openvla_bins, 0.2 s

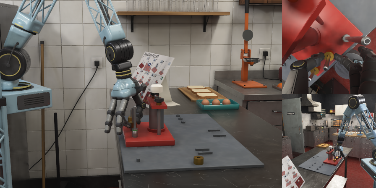R -33 107 1434, 17 97 20, -70 26 -67, 25, tips 0 -25 174, 30 97 174, 0 23 177, -30 104 172. Base. Camera 465, 0 -98 -20

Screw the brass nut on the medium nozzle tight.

128 128 128 127 144 131 15 128 128 128 128 128 128 128 128 128 128 125 129 128 128 128
